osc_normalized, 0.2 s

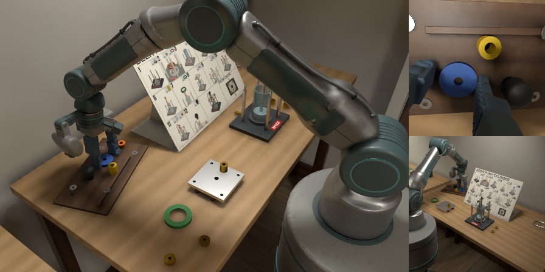R 640 265 21, -2 10 -100, -19 98 10, 55. Base. Camera -65 611 695, 52 -58 -62, -75 -66 0

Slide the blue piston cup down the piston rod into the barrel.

[0.000, 0.000, 0.000, 0.000, 0.000, 0.000, 0.09, 0.000, 0.000, 0.000]
